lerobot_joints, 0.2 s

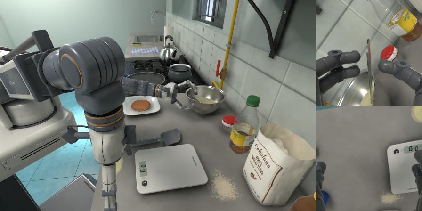R joints 88 107 39 0 -107 -128, 68 -611 1084, 1 0 -100, 77 64 1, 126, tips 0 -75 146, 12 74 147, -12 74 147. L joints -50 77 227 116 -24 -85, 531 -547 1047, 31 -95 -3, -54 -16 -83, 23, tips 0 21 129, 12 -19 130, -12 -20 131. Torso joints 688. Camera -55 -824 1401, 66 54 -52, 63 -78 -2
{"right_j1.pos": 87.9, "right_j2.pos": 106.6, "right_j3.pos": 39.4, "right_j4.pos": 0.3, "right_j5.pos": -106.7, "right_j6.pos": -127.7, "right_grip.pos": 100, "right_thumb_x.pos": 0.0, "right_thumb_y.pos": -74.9, "right_thumb_z.pos": 145.6, "right_index_x.pos": 11.5, "right_index_y.pos": 73.6, "right_index_z.pos": 146.7, "right_middle_x.pos": -11.5, "right_middle_y.pos": 73.6, "right_middle_z.pos": 146.7, "left_j1.pos": -50.1, "left_j2.pos": 77.2, "left_j3.pos": 226.7, "left_j4.pos": 116.1, "left_j5.pos": -24.2, "left_j6.pos": -84.5, "left_grip.pos": 18, "left_thumb_x.pos": 0.0, "left_thumb_y.pos": 20.7, "left_thumb_z.pos": 129.4, "left_index_x.pos": 11.5, "left_index_y.pos": -19.5, "left_index_z.pos": 130.4, "left_middle_x.pos": -11.5, "left_middle_y.pos": -19.8, "left_middle_z.pos": 130.7, "t1.pos": 687.7}

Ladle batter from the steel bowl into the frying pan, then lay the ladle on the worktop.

{"right_j1.pos": 87.9, "right_j2.pos": 106.6, "right_j3.pos": 39.3, "right_j4.pos": 0.3, "right_j5.pos": -106.7, "right_j6.pos": -127.7, "right_grip.pos": 100, "right_thumb_x.pos": 0.0, "right_thumb_y.pos": -74.9, "right_thumb_z.pos": 145.6, "right_index_x.pos": 11.5, "right_index_y.pos": 73.6, "right_index_z.pos": 146.8, "right_middle_x.pos": -11.5, "right_middle_y.pos": 73.6, "right_middle_z.pos": 146.7, "left_j1.pos": -48.4, "left_j2.pos": 76.7, "left_j3.pos": 233.2, "left_j4.pos": 113.7, "left_j5.pos": -31.1, "left_j6.pos": -79.3, "left_grip.pos": 18, "left_thumb_x.pos": 0.0, "left_thumb_y.pos": 21.0, "left_thumb_z.pos": 129.5, "left_index_x.pos": 11.5, "left_index_y.pos": -20.4, "left_index_z.pos": 130.2, "left_middle_x.pos": -11.5, "left_middle_y.pos": -20.1, "left_middle_z.pos": 130.5, "t1.pos": 687.7}
